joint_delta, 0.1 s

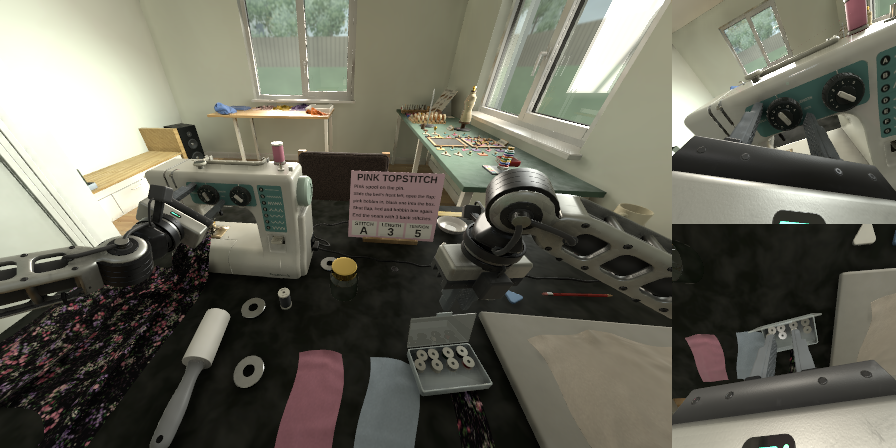R joints 67 46 -60 120 -102 107 58, 392 -172 148, 9 2 -100, 16 -99 0, 22. L joints 70 80 -89 118 -29 -42 -104, 551 350 241, 100 0 0, 0 -81 -59, 58. Torso joints 337. Base. Head 6 34. Camera 128 9 479, 82 8 -57, 10 -99 0

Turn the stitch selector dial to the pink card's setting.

R507505474495496477488520 L502501501501505501496482 T498 B500500500 E500500
